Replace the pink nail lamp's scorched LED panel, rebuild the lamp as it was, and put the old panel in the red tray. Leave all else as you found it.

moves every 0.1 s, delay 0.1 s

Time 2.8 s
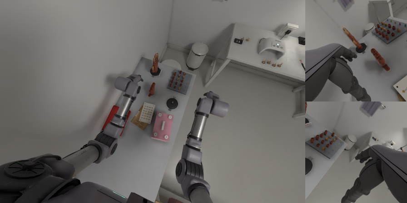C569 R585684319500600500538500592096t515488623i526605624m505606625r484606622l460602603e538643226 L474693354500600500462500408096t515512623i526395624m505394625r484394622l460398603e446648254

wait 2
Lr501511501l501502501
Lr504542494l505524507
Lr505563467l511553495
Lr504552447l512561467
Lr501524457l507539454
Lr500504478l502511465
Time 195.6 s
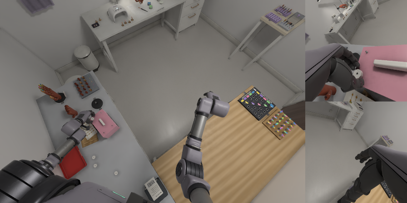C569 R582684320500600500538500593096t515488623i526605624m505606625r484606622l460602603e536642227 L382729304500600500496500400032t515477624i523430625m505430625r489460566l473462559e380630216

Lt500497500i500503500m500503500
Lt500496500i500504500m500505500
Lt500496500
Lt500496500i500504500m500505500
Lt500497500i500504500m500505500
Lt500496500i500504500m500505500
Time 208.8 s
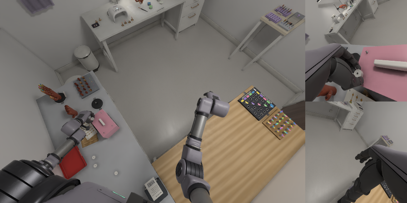C569 R582684320500600500538500593096t515488623i526605624m505606625r484606622l460602603e536642227 L382729303500600500495500400018t515472624i522439626m505439626r489460566l473462559e380630216

L500500500500495500500m500507497r500500497l500500497
L499500501499484500500t501485496i499509497m500508497r500500497
L499500501499474500500l500500498
L499500501500462500500r500500497l500500498
L499500500500453500500
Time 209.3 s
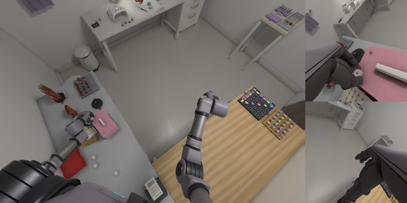C569 R582684320500600500538500593096t515488623i526605624m505606625r484606622l460602603e536642227 L382729304500600499523499403016t515470624i522440625m505439625r489460561l473462556e382632215

L498500500500447500500m500507497r500499497l500500498
L498500500500448501500
L499500500500447501500r500499498l500499498
L499500499499448501500
L499500499499447500500t502484495r500499498l500499498
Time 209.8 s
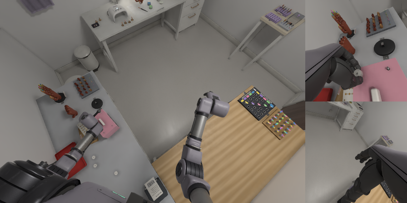C569 R582684320500600500538500593096t515488623i526605624m505606625r484606622l460602603e536643227 L381729304500600501593500464016t514470624i522440625m505439625r488458557l473462553e396642220

L499500499499448500500
L499500499499448500500
L499500499499447500500t503485496r500499500l500499499
L500500499499447500500
L500500499498449500500
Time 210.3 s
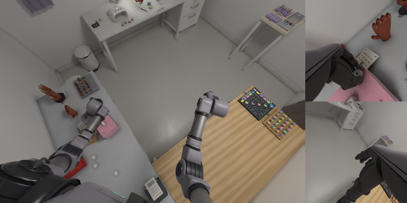C569 R582684320500600500538500593096t515488623i526605624m505606625r484606622l460602603e536643227 L381729303500600501583499556016t515470624i522440625m505439625r488457556l472461551e406646241

L500500499498455500500
L500500499499465500500
L500500499500479500500
hold
hold
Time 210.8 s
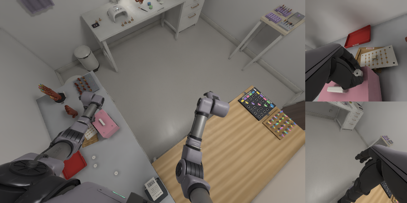C569 R582684320500600500538500593096t515488623i526605624m505606625r484606622l460602603e536643227 L381729303500600500534500594016t515470624i522440625m505439625r488457556l472460551e407642258

hold
Lt501492498i500504499m500503499
Lt500501500i500501500m500501500
Li500499500m500499500
hold
Lt501500500i500499500m500499500
L500500500500502500500t500501500i500498500m500498500
L500500500500514500500t500505500i501494500m500495500
L500500500500528500500t500507500i501491500m500492500r500502504l500501504
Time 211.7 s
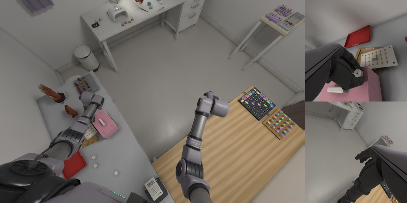C569 R582684320500600500538500593096t515488623i526605624m505606625r484606622l460602603e536642227 L381729303500600500538500593021t515473625i522438626m505437626r488457556l472460551e407642258

L501501500500540500500t500504500r500501505l501502505
L500500500500548500500t500500499i500496500r500501505l501502506
L500500500500552500500t500498500r500501505l500501505
L500500500501553500500r500501505
L500500501501553500500r500501504l500500502
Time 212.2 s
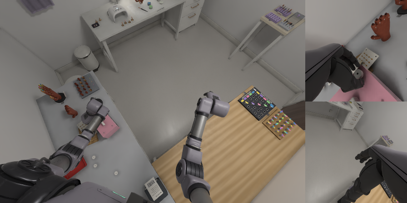C569 R582684320500600500538500593096t515488623i526605624m505606625r484606622l460602603e536642227 L381729303500600499593500536032t515477624i523430626m505430626r489459563l473463558e407646241

L500500501501552500500
L500500501501553500500
L500500500501553499500
L500499500501553499500
L501499501501552499500
